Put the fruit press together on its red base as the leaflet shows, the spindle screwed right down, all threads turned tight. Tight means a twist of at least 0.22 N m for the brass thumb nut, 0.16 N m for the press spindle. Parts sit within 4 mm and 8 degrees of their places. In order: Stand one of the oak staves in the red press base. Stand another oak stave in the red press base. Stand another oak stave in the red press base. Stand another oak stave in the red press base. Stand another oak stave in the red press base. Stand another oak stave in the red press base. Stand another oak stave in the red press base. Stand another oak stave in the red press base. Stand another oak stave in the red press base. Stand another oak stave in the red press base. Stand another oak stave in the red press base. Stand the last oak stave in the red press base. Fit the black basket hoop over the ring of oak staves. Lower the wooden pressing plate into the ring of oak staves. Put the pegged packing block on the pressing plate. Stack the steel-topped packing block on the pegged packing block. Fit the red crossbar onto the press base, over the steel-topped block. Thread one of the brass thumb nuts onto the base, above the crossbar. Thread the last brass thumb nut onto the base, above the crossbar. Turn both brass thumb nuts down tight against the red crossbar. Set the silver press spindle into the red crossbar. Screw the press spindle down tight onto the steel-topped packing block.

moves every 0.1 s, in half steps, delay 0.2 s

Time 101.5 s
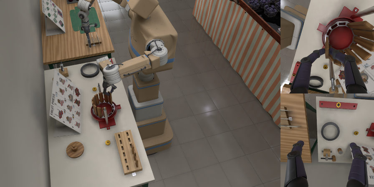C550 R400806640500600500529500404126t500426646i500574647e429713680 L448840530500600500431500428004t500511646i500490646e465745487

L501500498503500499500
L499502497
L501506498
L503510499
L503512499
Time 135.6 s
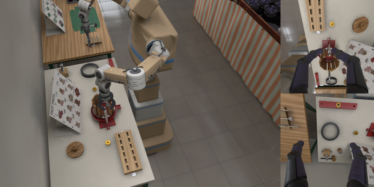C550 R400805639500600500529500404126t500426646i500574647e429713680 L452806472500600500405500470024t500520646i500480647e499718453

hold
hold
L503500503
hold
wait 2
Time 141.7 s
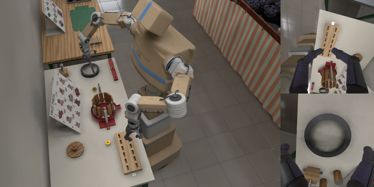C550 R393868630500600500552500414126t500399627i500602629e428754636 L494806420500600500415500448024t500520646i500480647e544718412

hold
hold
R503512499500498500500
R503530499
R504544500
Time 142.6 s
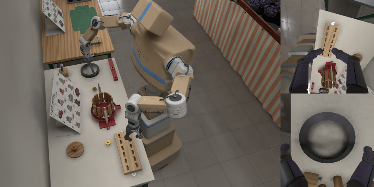C550 R393877630501600500552500415126t500399627i500602629e428761631 L494806420500600500415500448024t500520646i500480647e544718412

R504504500
hold
Rt500505504i500495503
hold
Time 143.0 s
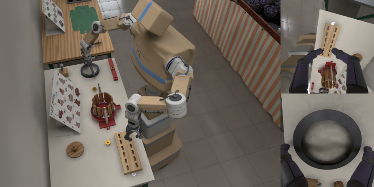C550 R393882630500600500552500415126t500399627i500602629e429766628 L494806420500600500415500448024t500520646i500480647e544718412

Rt500505504i500495503
Rt500505504i500494503
Rt500505504i500494503
Rt500504504i500495504
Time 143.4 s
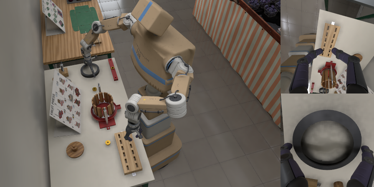C550 R393882630500600500552500415126t500403630i500597632e429766628 L494806420500600500415500448024t500520646i500480647e544718412

Rt500504503i500495504
Rt500504504i500495504
Rt500505504
Rt500505502i500489505
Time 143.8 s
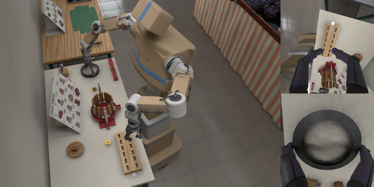C550 R393882630500600500552500415126t500409635i500591636e429766628 L494806420500600500415500448024t500520646i500480647e544718412

Rt500517507i500469511
Rt500529511i500449513
Rt500533511i500445511
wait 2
Rt500532511
hold
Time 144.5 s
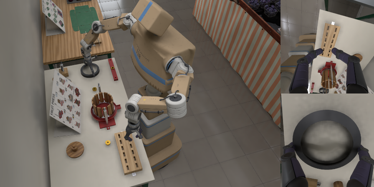C550 R393881630500600500552500415126t500412637i500586638e429766628 L494806420500600500415500448024t500520646i500480647e544718412

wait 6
R502492501
R502486501
R500476500
R501466498
R505454498
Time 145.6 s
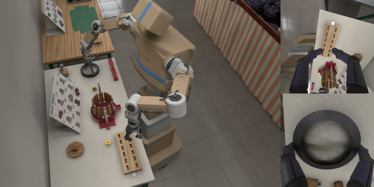C550 R393881630500600500552500415126t500412637i500586638e429765629 L494806420500600500415500448024t500520646i500480647e544718412

R505442493
R512430475500496500500
R520424452500492500500
R526420431500490500500
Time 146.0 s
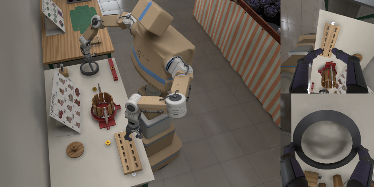C550 R393873630500600500552500415126t500412637i500586638e428758634 L494806420500600500415500448024t500520646i500480647e544718412

R530420421500488500500
R533420418499488497500
R532422420499488497500e487466489
R531420418499488497500
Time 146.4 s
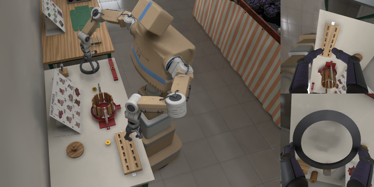C550 R398857617499600500558501419126t500412637i500586638e429747640 L494806420500600500415500448024t500520646i500480647e544718412

R531422418500488500500
R534422417500488500500
R533424418501488498500
R533428414499488497500
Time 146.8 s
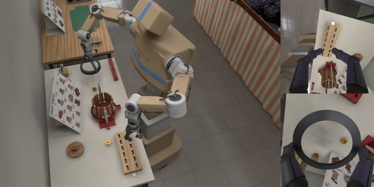C550 R404842601499600500565500424126t500412637i500586638e427740639 L494806420500600500415500448024t500520646i500480647e544718412

R535434408499486497500e470468437
R537442407501486498500e469468424
R539448404501486498500e471462412
R541456398500488500500e476464401
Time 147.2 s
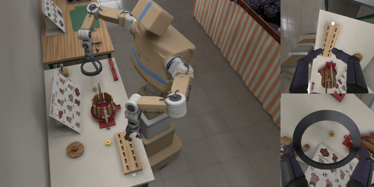C550 R410829586499600500570500429126t500412637i500586638e422735630 L494806420500600500415500448024t500520646i500480647e544718412

R541464398498488499500e484464396
R541472398498486499500e492464392
R540482400499486497500e500478389
R542488394500488500500e505492386
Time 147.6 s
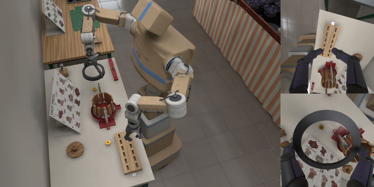C550 R418819562499600500578501437126t500412637i500586638e418727610 L494806420500600500415500448024t500520646i500480647e544718412

R542492396498488499500e513500392
R542494396498488499500t500533511i500448511e521504395
R538496399498488499500e528504399
R536510411498488499500e530514409
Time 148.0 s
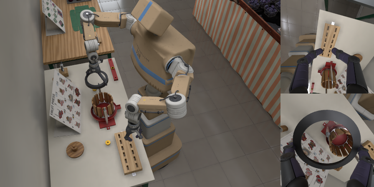C550 R427817540500600501583500444126t500412637i500586638e419724587 L495806420500600500415500448024t500520646i500480647e544718412

R530524426497490501500e529522423
R520542452e523532445
R509554478499498502500
R502562494
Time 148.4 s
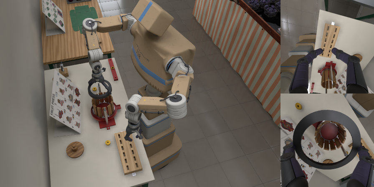C550 R434820521500600500587500451126t500412637i500586638e425727568 L495806419500600500415500448024t500520646i500480647e545718412

R499558502
R502550505498500499500
R500536504
R500516504
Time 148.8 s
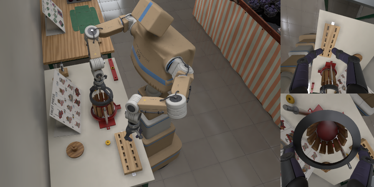C550 R436833517500600501588500452126t500412637i500586638e427735563 L495806420500600500415500448024t500520646i500480647e545718412

R501502503
hold
hold
hold
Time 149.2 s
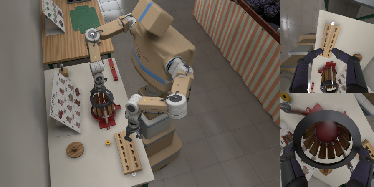C550 R435839517500600500588500452126t500412637i500586638e428739562 L495806419500600500415500448024t500520646i500480647e545718412

hold
R500496506
R499496508
hold
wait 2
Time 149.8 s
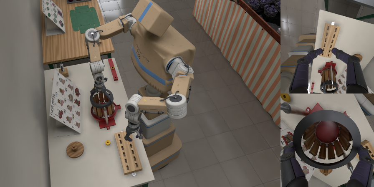C550 R435839518500600500588500452126t500412637i500586638e427739563 L495806419500600500415500448024t500520646i500480647e545718412

R504496501
R506498502
R504502501
R501506503
R501508503
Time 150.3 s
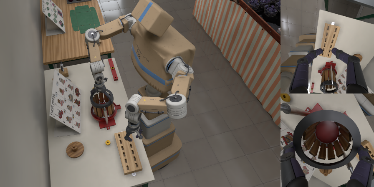C550 R436839518500600500588500452126t500412637i500586638e427740563 L495806420500600500415500448024t500520646i500480647e545718412

R501508503
R501508503
R502506505
R503502503
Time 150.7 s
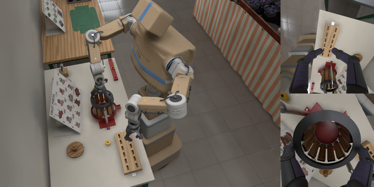C550 R436841517500600500588500452126t500412637i500586638e428741562 L495806420500600500415500448024t500520646i500480647e545718412

hold
hold
hold
R500500504
